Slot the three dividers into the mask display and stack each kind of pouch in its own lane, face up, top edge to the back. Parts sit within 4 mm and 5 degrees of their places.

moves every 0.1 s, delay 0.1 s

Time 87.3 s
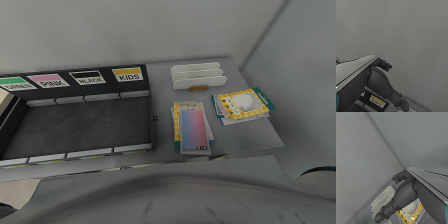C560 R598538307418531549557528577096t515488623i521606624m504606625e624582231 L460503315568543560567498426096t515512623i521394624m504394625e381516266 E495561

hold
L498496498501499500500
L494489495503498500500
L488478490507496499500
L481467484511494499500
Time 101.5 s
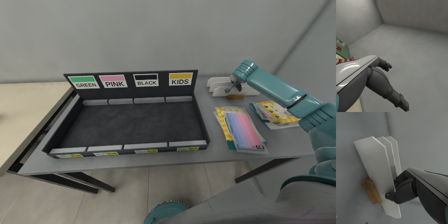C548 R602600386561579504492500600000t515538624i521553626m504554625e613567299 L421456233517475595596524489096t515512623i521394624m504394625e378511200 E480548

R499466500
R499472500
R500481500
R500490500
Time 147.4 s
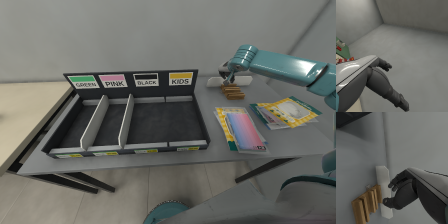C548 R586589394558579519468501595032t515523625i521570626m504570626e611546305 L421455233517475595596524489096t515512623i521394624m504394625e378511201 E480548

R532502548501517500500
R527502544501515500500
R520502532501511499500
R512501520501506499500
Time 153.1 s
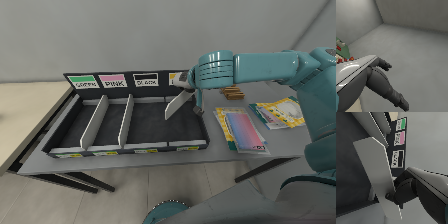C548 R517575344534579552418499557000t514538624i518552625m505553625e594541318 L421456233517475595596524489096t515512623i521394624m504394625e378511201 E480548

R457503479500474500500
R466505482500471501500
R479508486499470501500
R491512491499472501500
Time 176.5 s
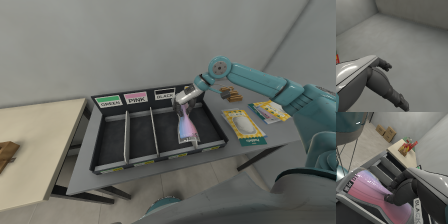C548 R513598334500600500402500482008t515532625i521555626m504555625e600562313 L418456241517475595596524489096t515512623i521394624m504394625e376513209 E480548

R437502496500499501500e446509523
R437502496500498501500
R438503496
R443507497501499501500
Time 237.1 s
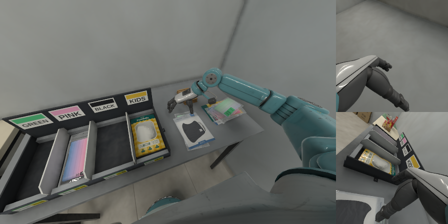C548 R522613353498600501401498514096t515490624i521603625m504603625e605569307 L418456241518475595596524488096t515512623i521394624m504394625e376513209 E480548

R556503522501516500500
R556504522501516500500
R555504522500516500500
R556503522500516500500
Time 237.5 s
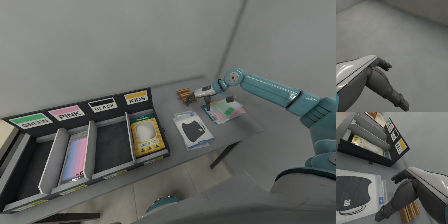C548 R544614361497600502406497535096t515490624i521603625m504603625e614564300 L418456241518475595596524488096t515512623i521394624m504394625e376513209 E480548

R556503521500516500500
R555503521501516501500
R555504522501516501500
R555504522501516500500
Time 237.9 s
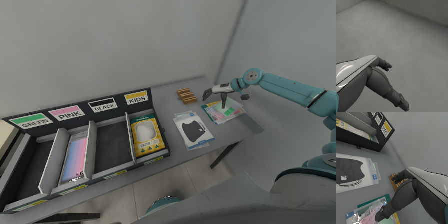C548 R568615371496600502417496556096t515490624i521603625m504603625e620558294 L418456241518475595596524488096t515512623i521394624m504394625e376513209 E480548

R552503520500515500500
R546502518500513500500
R534503513500510499500
R521502508501506499500
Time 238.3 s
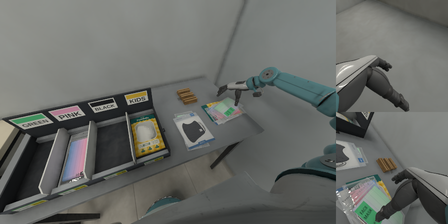C548 R590617380496600503432495573096t515490624i521603625m504603625e620558293 L418456241518475595596524489096t515512623i521394624m504394625e376513209 E480548

R510500504501503500500
R503500501
hold
hold
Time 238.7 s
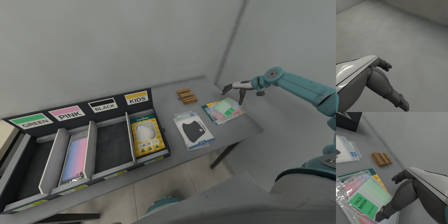C548 R596617382496600504436494577096t515490624i521603625m504603625e620558294 L418456241518475595596524489096t515512623i521394624m504394625e376513209 E480548

hold
R500508500500500499500e499500502
R500517500499499499500e497503503
R501526500e494512506
R501531500499499499500
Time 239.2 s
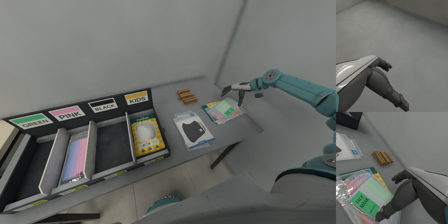C548 R596622382497600504436496576096t515490624i521603625m504603625e619560295 L418456241518475595596524489096t515512623i521394624m504394625e376513209 E480548

R501528500
R500521500
R500514500
R500509500
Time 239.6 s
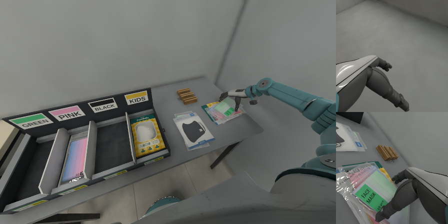C548 R596633382498600503435497576096t515490624i521603625m504603625e616566296 L418456241518475595596524489096t515512623i521394624m504394625e376513209 E480548

R500505500
hold
hold
hold
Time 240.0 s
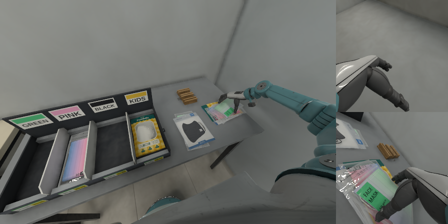C548 R596635382498600503435497576096t515490624i521603625m504603625e616566296 L418456241518475595596524489096t515512623i521394624m504394625e376513209 E480548

Rt500501500
hold
Rt501501500
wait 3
R500502500
hold
R500501500
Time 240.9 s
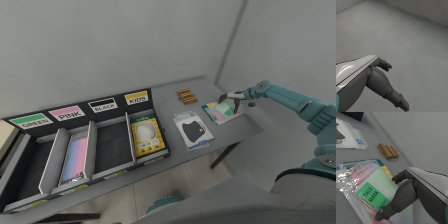C548 R596635382498600503435497576096t516491624i521603625m504603625e616567296 L418456241518475595596524489096t515512623i521394624m504394625e376513209 E480548

Rt500500499
hold
Rt500501499
Rt500498500i500499500
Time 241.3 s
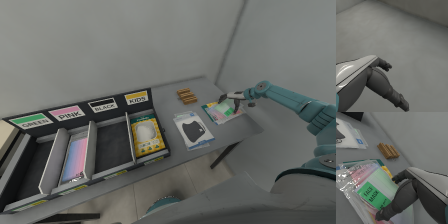C548 R596635382498600503435497576096t516491623i521603625m504603625e616567296 L418456241518475595596524489096t515512623i521394624m504394625e376513209 E480548

Rt500502501i500494501m500497500
Rt500509502i500490502m500495500
Rt500514503i500489503m500493501
Rt500518504i500487501m500489500
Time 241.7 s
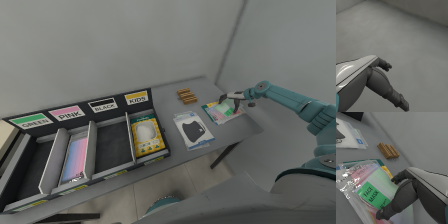C548 R596635382498600503435497576088t515495624i521597626m504600625e616567296 L418456241518475595596524489096t515512623i521394624m504394625e376513209 E480548

Rt500515503i500487500
hold
Rt500508500i500494499m500497500
Ri500495499m500497500
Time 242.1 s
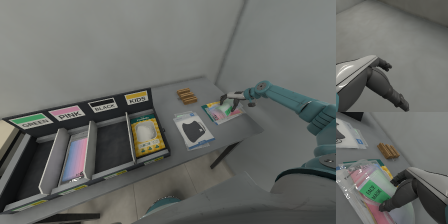C548 R596635382498600503435497576063t515509627i521584627m504590625e616567296 L418456241518475595596524489096t515512623i521394624m504394625e376513209 E480548

Rt500506499m500497500
Rt500506498i500495499m500496499
Rt500507498i500494499m500495499
Rt500508498i500492499m500493499
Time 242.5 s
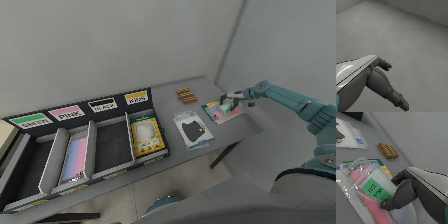C548 R596635382498600503435497576053t515515625i521580626m504585625e616567296 L418456241518475595596524489096t515512623i521394624m504394625e376513209 E480548

Rt501513497i500487498m500488499
Rt501513497i500487498m500488499
Rt501512497i500488498m500489499
R499501500t500510498i500491499m500491500
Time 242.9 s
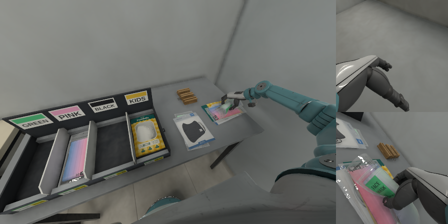C548 R596635382498600503435497576030t516526623i521568624m504573624e616567296 L418456241518475595596524489096t515512623i521394624m504394625e376513209 E480548

Rt500508499i500493499m500493500
Rt500507499i500494499m500494500
Rt501507499i499493499m500494499
Ri499494499m500494499
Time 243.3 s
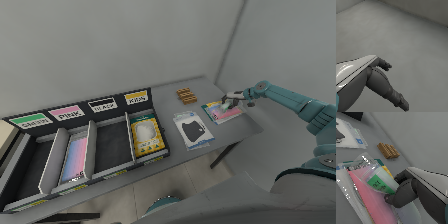C548 R596635382498600503435497576014t516534622i521560623m504565624e616567296 L418456241518475595596524489096t515512623i521394624m504394625e376513209 E480548

Rt500506498i500494499m500495499
Rt500506499i500495500m500495500
Ri500495499m500496500
Rt501506499i500495499m500495500
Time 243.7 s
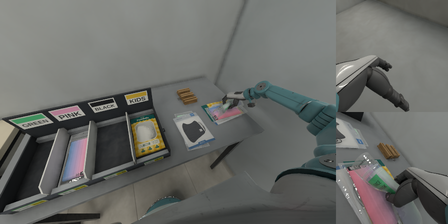C548 R596635382498600503435497576005t516538621i521555623m504560624e616567296 L418456241518475595596524489096t515512623i521394624m504394625e376513209 E480548

Rt501507498i500494498m500495499
hold
Rt500505499i500495499
Rt500504499i500496499
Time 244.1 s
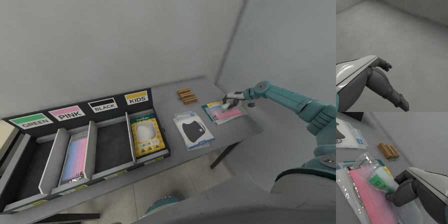C548 R596635382498600503435497576003t516538622i521554624m504557624e616567296 L418456241518475595596524489096t515512623i521394624m504394625e376513209 E480548

Rt500502500i500497500m500498500
Rt500502500
R501498500t499500500i499499500
R501494500t499496501i500502501m500499501
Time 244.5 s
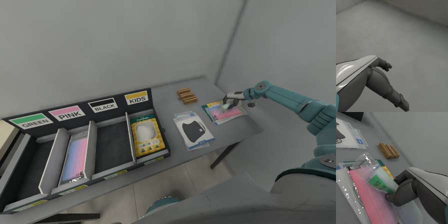C548 R596635382498600503435497576004t516536623i521554624m504557624e616567296 L418456241518475595596524489096t515512623i521394624m504394625e376513209 E480548

R500486500t499496501
R500477500499500500500
R500467500498501499500
R500460500498501499500
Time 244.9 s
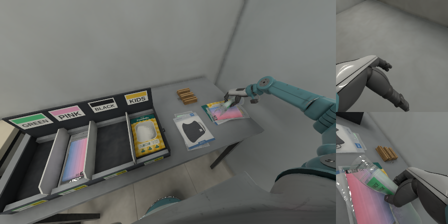C548 R596626382499600502436498576010t515532624i521556625m504557626e618562295 L418456241518475595596524489096t515512623i521394624m504394625e376513209 E480548

R499465500
R500475500499500500500
R500487500
R500495501
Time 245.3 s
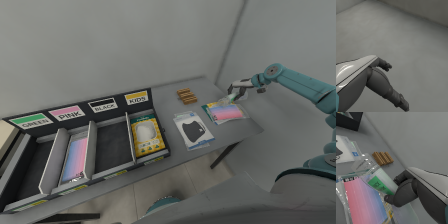C548 R596614382500600500436500577010t515532624i521556625m504557626e619557295 L418456241518475595596524489096t515512623i521394624m504394625e376513209 E480548

hold
hold
hold
hold
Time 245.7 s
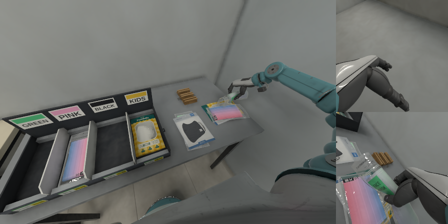C548 R596614382500600500436500577010t515532624i521556625m504557626e619557295 L418456241518475595596524489096t515512623i521394624m504394625e376513209 E480548

hold
hold
hold
hold
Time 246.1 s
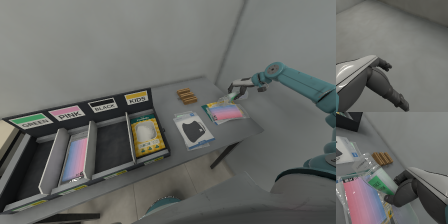C548 R596614382500600500436500577010t515532624i521556625m504557626e619557295 L418456241518475595596524489096t515512623i521394624m504394625e376513209 E480548

hold
hold
hold
hold
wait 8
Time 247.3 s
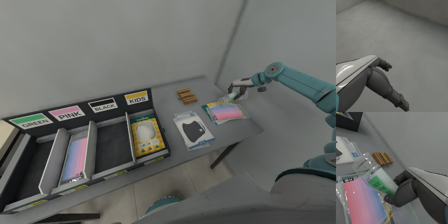C548 R596614382500600500436500577010t515532624i521556625m504557626e619557295 L418456241518475595596524489096t515512623i521394624m504394625e376513209 E480548

hold
hold
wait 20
R493499497500503499500
R484497494500507499500
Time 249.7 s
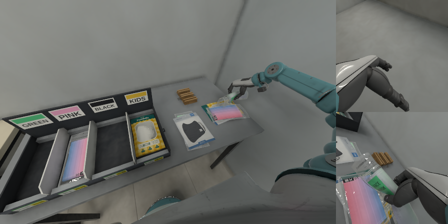C548 R596614382500600500436500577010t515532624i521556625m504557626e619557295 L418456241518475595596524489096t515512623i521394624m504394625e376513209 E480548

R471495489500513500500
R460493484500518500500
R453494481500520500500
R451496481500521501500
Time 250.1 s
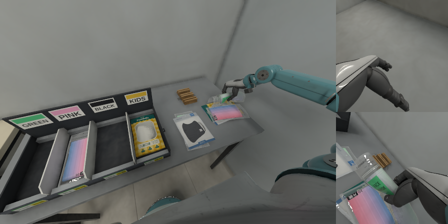C548 R582612376501600500454501589010t515532624i521556625m504557626e623553291 L418456241517475595596524489096t515512623i521394624m504394625e376513209 E480548

R449496480499523501500
R447494479500524501500
R445491480501525501500e479525524
R445489480500525501500
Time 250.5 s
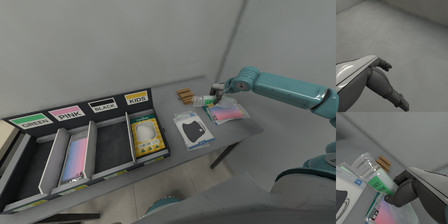C548 R560610367500600500486500599010t515532624i521556625m504557626e620556294 L418456241517475595596524489096t515512623i521394624m504394625e376513209 E480548

R446487480500525500500
R447486479500525500500
R453488481500522500500
R461491484499518499500e450512528
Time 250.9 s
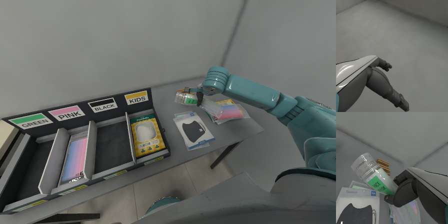C548 R536604358499600501522500598010t515532624i521556625m504557626e603570308 L418456241517475595596524489096t515512623i521394624m504394625e376513209 E480548

R465493487499515499500e459490528
R464494486499515500500e464462531
R463495485499517500500e460446531
R462495485499519500500e452447526
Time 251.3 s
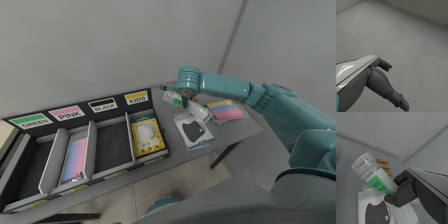C548 R520601351499600500544500590010t515532624i521556625m504557626e584566321 L418456241517475595596524489096t515512623i521394624m504394625e376513209 E480548

R457496483500521500500e440454519
R450497481500523500500e429462510
R445498479500525500500e425471501
R444500478500525501500e425476492
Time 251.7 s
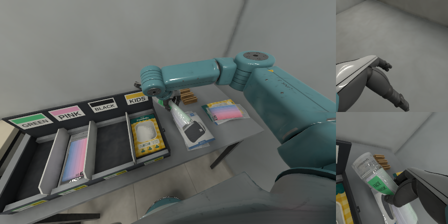C548 R501600344500600500571500571010t515532624i521556625m504557626e558546329 L418456241517475595596524489096t515512623i521394624m504394625e376513209 E480548

R447500479500523501500e430481485
R451498481500522501500e439493481
R462499484500517501500e453501482
R475499489499511500500e470502486
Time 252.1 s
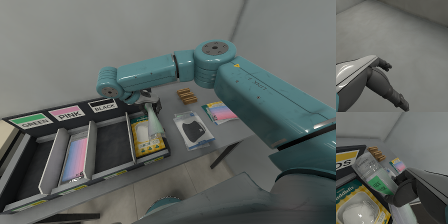C548 R479599335500600500590500543010t515532624i521556625m504557626e529539323 L418456241517475595596524489096t515512623i521394624m504394625e376513209 E480548

R487499495500506500500e484501492
R495500498500502501500e495501498
Re499498500
hold
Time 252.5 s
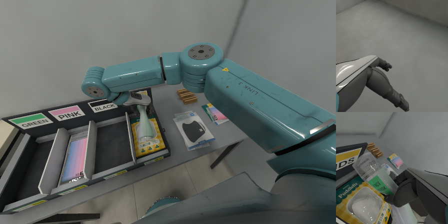C548 R474599332500600500594500535010t515532624i521556625m504557626e520539319 L418456241517475595596524489096t515512623i521394624m504394625e376513209 E480548

hold
hold
B500503500
B500509500
